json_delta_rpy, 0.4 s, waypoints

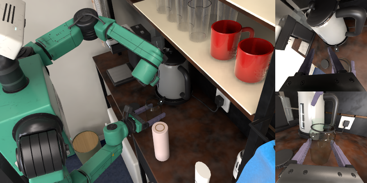R 474 88 52, 93 30 -21, 31 -95 0, 68. L 492 152 181, 34 62 -71, 44 -77 -46, 47. Camera 196 -606 864, 21 70 -68, 91 -39 -12

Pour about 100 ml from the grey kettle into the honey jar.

{"right": {"position": {"x": -0.1, "y": -0.3, "z": 0.1}, "grip": 0.72}, "left": {"position": {"x": 15.3, "y": -15.8, "z": 14.7}, "rotation": {"roll": 11.2, "pitch": 3.7, "yaw": -12.8}}}
